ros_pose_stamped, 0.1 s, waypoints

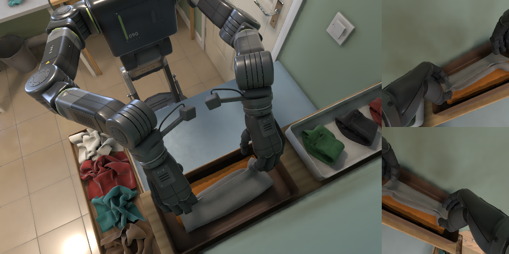R 684 -123 470, 10 15 -98, 99 -4 10, 28, tips 15 25 124, 21 69 125, 4 68 125, -12 69 122, -27 71 110. L 687 50 470, 10 -16 -98, -100 1 -10, 28, tips 15 -25 125, 21 -69 126, 4 -68 126, -12 -69 121, -27 -71 110. Base. Camera 772 -138 1043, -36 16 -92, 46 89 -3
right_pose: {position: {x: 0.6841, y: -0.1228, z: 0.4699}, orientation: {x: -0.715, y: -0.693, z: -0.089, w: 0.018}}
right_gripper: {position: 0.0284}
right_thumb: {thumb_x: 0.0149, thumb_y: 0.0249, thumb_z: 0.1245}
right_index: {index_x: 0.0213, index_y: 0.0685, index_z: 0.1252}
right_middle: {middle_x: 0.0041, middle_y: 0.0682, middle_z: 0.1250}
right_ring: {ring_x: -0.0123, ring_y: 0.0689, ring_z: 0.1215}
right_little: {little_x: -0.0273, little_y: 0.0708, little_z: 0.1097}
left_pose: {position: {x: 0.6874, y: 0.0504, z: 0.4700}, orientation: {x: 0.699, y: -0.709, z: 0.090, w: 0.022}}
left_gripper: {position: 0.0282}
left_thumb: {thumb_x: 0.0145, thumb_y: -0.0252, thumb_z: 0.1247}
left_index: {index_x: 0.0206, index_y: -0.0687, index_z: 0.1258}
left_middle: {middle_x: 0.0040, middle_y: -0.0683, middle_z: 0.1257}
left_ring: {ring_x: -0.0123, ring_y: -0.0689, ring_z: 0.1214}
left_little: {little_x: -0.0273, little_y: -0.0708, little_z: 0.1096}
base: {forward: 0.0000, left: 0.0000, turn_left: 0.000}

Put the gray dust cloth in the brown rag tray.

right_pose: {position: {x: 0.6812, y: -0.1226, z: 0.4777}, orientation: {x: -0.715, y: -0.693, z: -0.094, w: 0.014}}
right_gripper: {position: 0.0292}
right_thumb: {thumb_x: 0.0150, thumb_y: 0.0242, thumb_z: 0.1244}
right_index: {index_x: 0.0214, index_y: 0.0685, index_z: 0.1251}
right_middle: {middle_x: 0.0040, middle_y: 0.0681, middle_z: 0.1250}
right_ring: {ring_x: -0.0123, ring_y: 0.0688, ring_z: 0.1215}
right_little: {little_x: -0.0272, little_y: 0.0709, little_z: 0.1097}
left_pose: {position: {x: 0.6848, y: 0.0505, z: 0.4782}, orientation: {x: 0.699, y: -0.709, z: 0.087, w: 0.023}}
left_gripper: {position: 0.0283}
left_thumb: {thumb_x: 0.0147, thumb_y: -0.0249, thumb_z: 0.1248}
left_index: {index_x: 0.0206, index_y: -0.0695, index_z: 0.1240}
left_middle: {middle_x: 0.0041, middle_y: -0.0682, middle_z: 0.1257}
left_ring: {ring_x: -0.0123, ring_y: -0.0690, ring_z: 0.1214}
left_little: {little_x: -0.0274, little_y: -0.0710, little_z: 0.1096}
base: {forward: -0.0006, left: 0.0003, turn_left: 0.000}
